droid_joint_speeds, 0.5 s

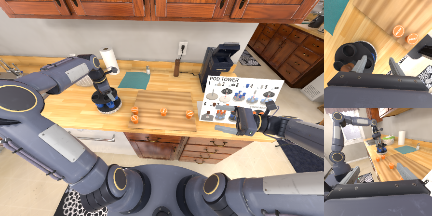R joints 33 0 -6 119 54 92 52, 332 -217 1163, 26 95 -18, 96 -28 -7, 110. L joints 24 22 18 80 -24 71 -59, 507 354 1082, 12 -5 -99, -83 -55 -7, 66. Torso joints 539. Base. Camera 48 6 1548, 63 5 -77, 8 -100 0

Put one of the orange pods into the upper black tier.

[0.00, 0.00, 0.00, 0.00, 0.00, 0.00, 0.00, 0.00, -0.15, -0.21, -0.09, 0.60, 0.00, -0.50, 0.91, 0.40, 0.000, 0.000, 0.000, 0.000]
